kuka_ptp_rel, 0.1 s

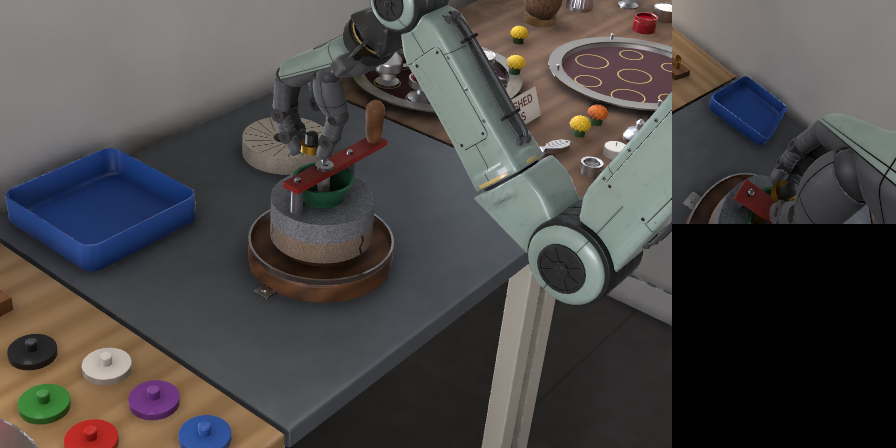R joints 72 18 117 0 -99 -1, 273 -519 192, 0 0 -100, 32 -95 0, 18, tips 15 37 148, 31 72 149, 7 76 150, -13 52 66. Torso joints 716. Base. Camera 871 519 854, -44 -71 -55, -86 50 4

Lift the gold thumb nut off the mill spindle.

PTP_REL {A1 -0.07, A2 -0.69, A3 -0.30, A4 -0.06, A5 0.99, A6 0.04}
GRIP(3.3)
SET_thumb({thumb_x 0.4, thumb_y -6.9, thumb_z 3.9})
SET_index({index_x 0.8, index_y 2.6, index_z 1.8})
SET_middle({middle_x 0.3, middle_y 3.3, middle_z 1.0})
SET_ring({ring_x 0.0, ring_y -0.1, ring_z 1.1})
